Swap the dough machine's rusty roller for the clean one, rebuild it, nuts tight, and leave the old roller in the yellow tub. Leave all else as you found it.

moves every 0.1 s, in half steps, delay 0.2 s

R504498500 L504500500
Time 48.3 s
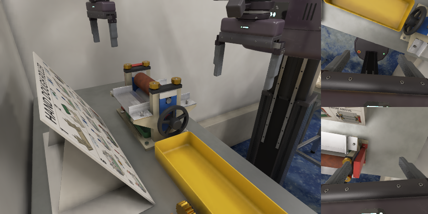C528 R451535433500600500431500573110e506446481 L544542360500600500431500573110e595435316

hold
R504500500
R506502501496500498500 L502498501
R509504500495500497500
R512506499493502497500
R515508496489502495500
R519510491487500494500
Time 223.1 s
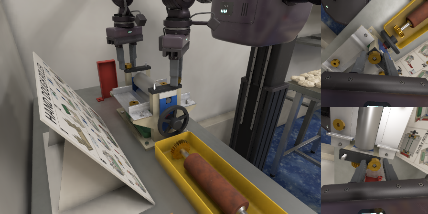C528 R471552420500600500441500420037e481452489 L510552384500600500482500402037e561449341

R501500503500382500500 L502500501500382500500
R502500501500382500500e496506498 L502498501499382502500e495520491
R503498499499382502500 L502498501499382502500
R502498501499382502500e496504498 L504500502500382500500
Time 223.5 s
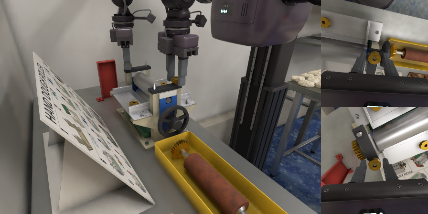C528 R471552420500600500526500403037e482451488 L509552384500600500566500425037e561454338

R502498501500382500500 L502498501500382500500e495510497
R504500502500382500500e497504496 L502498501500382500500e496498505
R502498501500382500500 L502498501500382500500
R503500504500382500500e497506496 L504500502500382500500e496504500
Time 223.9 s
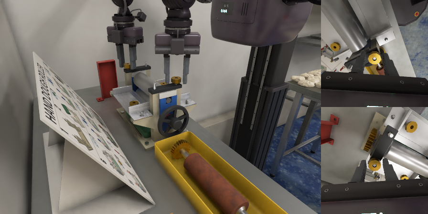C528 R471552420500600500592500460037e482451488 L510552384500600500600500504037e560458336

R502498501500382500500 L502500501500382500500e497494505
R504498502500382500500e497506496 L502498501500382500500
R502498501500382500500 L502498501500382500500e497504501
R502500501500382500500 L502500501500382500500e498496504
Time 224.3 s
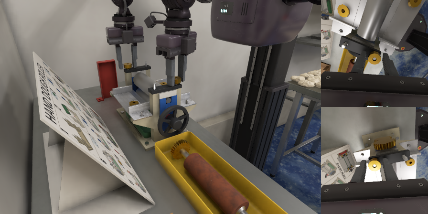C528 R471552420500600500588500547037e482450488 L509552384500600500559500581037e560457336

R502498501500388500484 L502498501500388500484
R502498501500418500500 L504498502500420500500
R503498499500454500500 L504500500500456500500
R502498501500480500500 L502500501500482500500
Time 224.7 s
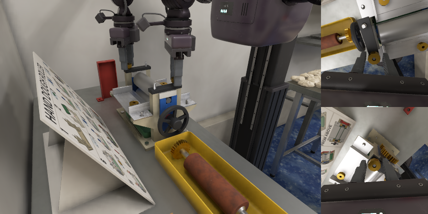C528 R471552420500600500524500597037e484448487 L509552384500600500479500598037e560458336

hold
hold
L502498501500500500492
hold
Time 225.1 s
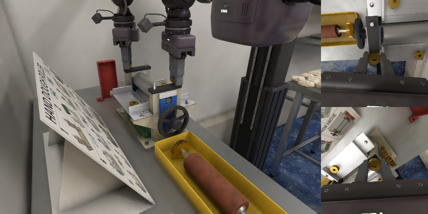C528 R471552420500600500510500600026e485447486 L510552384500600500466500594026e560460335

R502500501500500500492
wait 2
R502500501500550500500 L502500501500550500500e498488508
R502500501500600500500 L502500501500600500500
R502500501500616500500 L502500501500616500500e501478512
R502500501500618500500 L502500501500618500500
R502500501500618500500 L502500501500618500500
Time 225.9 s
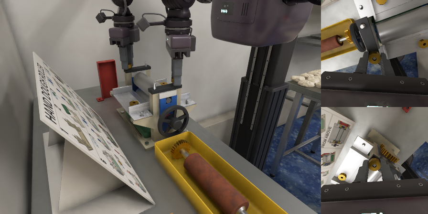C528 R471552420500600500545500589026e483449487 L510552384500600500503500600026e560457336

R502500501500618500500 L502500501500618500500e499478515
R502500501500618500500 L502500501500618500500
R502500501500618500500 L502500501500618500500
R502500501500620500500e490522502 L502500501500618500500e500478518
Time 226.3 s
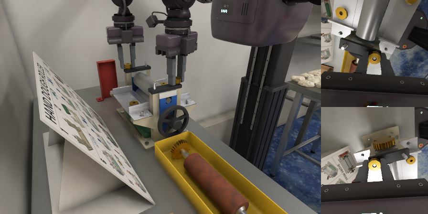C528 R471552420500600500598500521026e480455490 L510552384500600500580500560026e561453339

R502500501500618500500 L502500501500618500500
R502500501500618500500e498504495 L502500501500620500500
R502500501500618500500 L502500501500618500500
R502500501500618500500e501496494 L502500501500618500500e498476523
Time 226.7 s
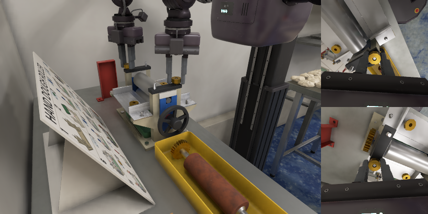C528 R471552420500600500577500436026e477460491 L510552384500600500597500475026e562448342

R502500501500618500500e503496495 L502500501500618500500
R502500501500618500500e497506496 L502500501498618499500
R502500501500618500500e500502496 L502500501498618499500e496496509
R502500501500618500500 L502500501500618500500e495506497
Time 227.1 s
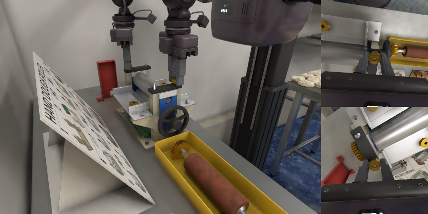C528 R471552420500600500498500400026e478460491 L510552384500600500541500409026e562442347

R502500501500620500500e502498496 L502500501500618500500e496506500
R502500501500618500500e500500496 L502500501500618500500e496502500
R502500501500618500500e499500497 L502500501500620500500e495502502
R502500501498618499500e499500497 L502500501500618500500e495502502
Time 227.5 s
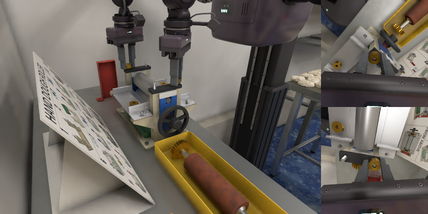C528 R471552420500600500421500439026e478460491 L510552384500600500454500411026e562441348

R502500501498612499511 L502500501500612500511e496504500
R502500501500578500500 L502498501500578500500
R502500501500540500500e501498498 L502498501500540500500
R502500501498516499500 L502498501500516500500
